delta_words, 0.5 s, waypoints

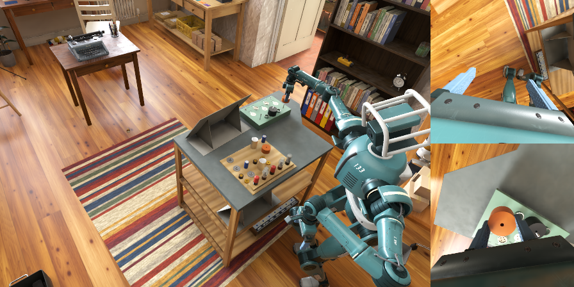R 555 1133 1624, -1 100 0, -17 0 -99, 52. L 410 1074 571, 0 100 -1, 1 1 100, 110. Base. Camera 1282, 4 70 71, 100 -5 0

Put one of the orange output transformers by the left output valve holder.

R left 2 down 26 near 1 close 4 L near 1 B499500500
